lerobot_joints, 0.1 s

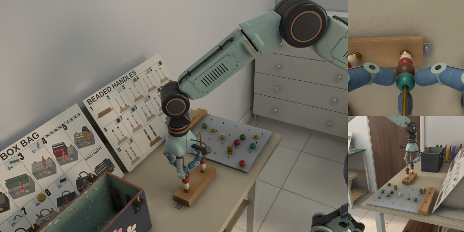R joints -24 41 77 -4 56 -17, 530 242 918, -1 -1 -100, 73 68 -1, 25, tips 0 -22 133, 18 9 133, -18 9 132. Torso joints 270. Base. Camera 232 906 1610, 35 -75 -56, -93 -36 -10
{"j1.pos": -24.0, "j2.pos": 40.8, "j3.pos": 76.6, "j4.pos": -4.1, "j5.pos": 55.7, "j6.pos": -16.8, "grip.pos": 18, "thumb_x.pos": 0.0, "thumb_y.pos": -21.6, "thumb_z.pos": 132.8, "index_x.pos": 17.8, "index_y.pos": 9.5, "index_z.pos": 132.6, "middle_x.pos": -17.7, "middle_y.pos": 9.1, "middle_z.pos": 132.4, "t1.pos": 270.5, "forward.pos": 0.0, "left.pos": 0.0, "turn_left.pos": 0.0}

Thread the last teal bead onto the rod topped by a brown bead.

{"j1.pos": -24.0, "j2.pos": 40.8, "j3.pos": 76.7, "j4.pos": -4.1, "j5.pos": 55.7, "j6.pos": -16.8, "grip.pos": 23, "thumb_x.pos": 0.0, "thumb_y.pos": -25.2, "thumb_z.pos": 133.1, "index_x.pos": 20.8, "index_y.pos": 11.5, "index_z.pos": 132.6, "middle_x.pos": -20.7, "middle_y.pos": 12.1, "middle_z.pos": 132.4, "t1.pos": 270.5, "forward.pos": -0.1, "left.pos": 0.0, "turn_left.pos": 0.0}
